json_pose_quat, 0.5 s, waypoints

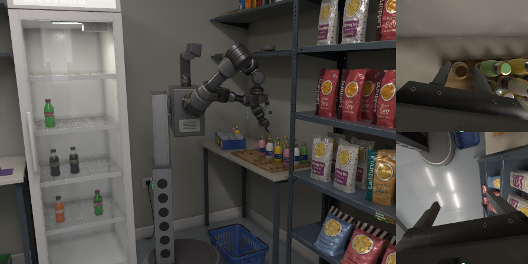R 398 -289 1203, -1 0 -100, 96 28 -1, 110. L 748 470 951, 50 0 -86, 0 -100 0, 52. Base. Camera -184 -2096 1499, 14 97 -20, 99 -15 -2
{"right": {"position": [0.398, -0.289, 1.203], "rotation": [0.003, -0.600, -0.800, 0.001], "gripper": 0.110}, "left": {"position": [0.748, 0.470, 0.951], "rotation": [0.001, -0.966, -0.001, -0.260], "gripper": 0.052}, "base": [0.000, 0.000, 0.000]}

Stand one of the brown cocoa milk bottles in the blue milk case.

{"left": {"position": [0.748, 0.470, 0.953], "gripper": 0.019}}
